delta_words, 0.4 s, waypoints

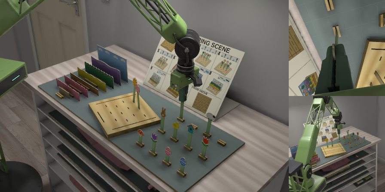R 156 706 1082, 0 100 0, -72 0 -69, 2. Base. Camera 806, 1 53 85, 100 -1 0

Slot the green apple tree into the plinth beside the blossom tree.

R left 2 up 16 close 2 B500500500
